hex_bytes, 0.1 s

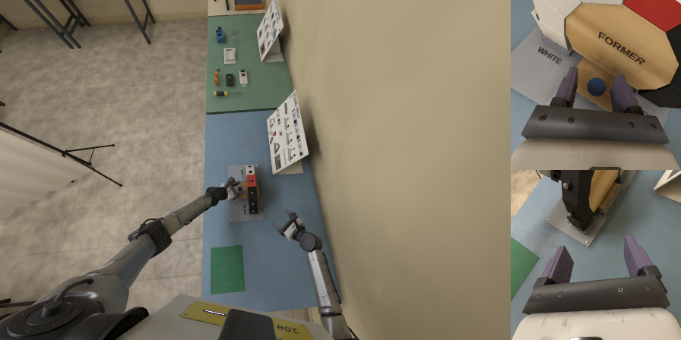R 125 843 87, -57 58 59, 72 0 69, 80. L -90 932 265, 71 57 41, 50 0 -87, 52. Base. Head 10 68. Camera 1803, 0 93 37, 100 0 0

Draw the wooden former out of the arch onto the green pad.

80080080080080080026D7E68048308048087F4DE8800800800800800
